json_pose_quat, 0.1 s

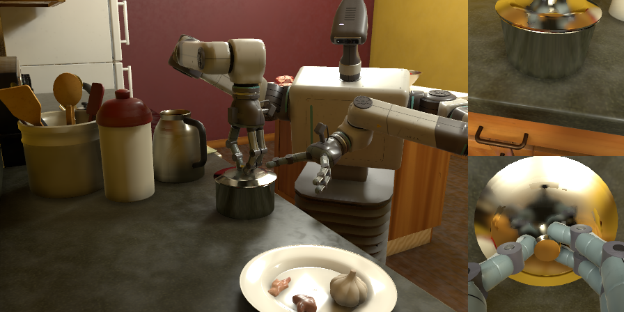R 641 -163 104, 3 0 -100, 48 88 2, 11, tips 0 -17 145, 12 10 146, -12 13 146. L 540 -82 54, 74 -58 -35, -62 -79 0, 126, tips 0 92 135, 12 -90 136, -12 -90 136. Camera 1546 141 410, -90 -33 -29, -34 94 -1
{"right": {"position": [0.641, -0.163, 0.104], "rotation": [0.013, 0.248, 0.969, 0.005], "gripper": 0.011, "thumb": [0.000, -0.017, 0.145], "index": [0.012, 0.010, 0.146], "middle": [-0.012, 0.013, 0.146]}, "left": {"position": [0.540, -0.082, 0.054], "rotation": [0.187, 0.776, -0.267, 0.539], "gripper": 0.126, "thumb": [0.000, 0.092, 0.135], "index": [0.012, -0.090, 0.136], "middle": [-0.012, -0.090, 0.136]}}

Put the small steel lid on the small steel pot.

{"right": {"gripper": 0.012, "thumb": [0.000, -0.018, 0.145], "index": [0.012, 0.011, 0.146], "middle": [-0.012, 0.014, 0.146]}, "left": {"position": [0.540, -0.081, 0.054]}}
